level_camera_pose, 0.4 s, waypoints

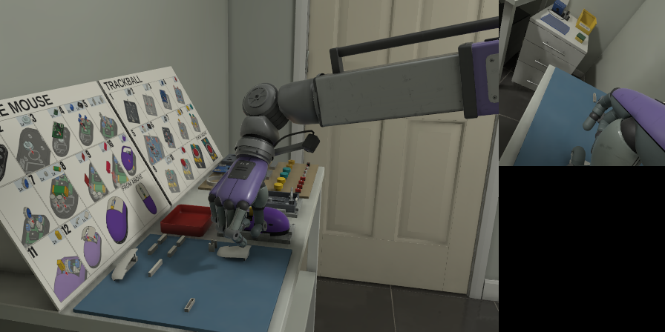R -1 328 660, 5 100 -4, -49 -1 -87, 9, tips 18 28 104, 18 68 105, 6 36 86, -8 31 78, -18 32 70. Base. Camera 371, 0 29 96, 100 -1 0
R500582415505600496451499413009t500500500i500500500m500500500r500500500l500500500 B500500500

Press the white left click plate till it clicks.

R501580417505600496451499413009
